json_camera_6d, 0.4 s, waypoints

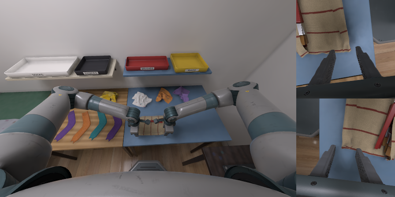R 130 246 755, 0 62 79, -1 -79 62, 50. L -83 250 750, 0 62 79, -1 79 -62, 50. Base. Head 0 52. Camera 807, 0 -62 -79
{"right": {"position": [0.130, 0.246, 0.755], "rotation": [-1.000, 0.006, -0.003, -0.007, -0.788, 0.615], "gripper": 0.050}, "left": {"position": [-0.083, 0.250, 0.750], "rotation": [1.000, 0.005, -0.007, -0.008, 0.788, -0.615], "gripper": 0.050}, "base": [0.000, 0.000, 0.000], "head": [-0.001, 0.902]}

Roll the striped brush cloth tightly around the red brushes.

{"right": {"position": [0.130, 0.247, 0.759], "rotation": [-1.000, 0.005, -0.004, -0.007, -0.781, 0.625], "gripper": 0.037}, "left": {"position": [-0.084, 0.251, 0.754], "rotation": [1.000, 0.005, -0.005, -0.008, 0.781, -0.624], "gripper": 0.035}, "base": [0.000, 0.000, 0.000], "head": [-0.001, 0.901]}
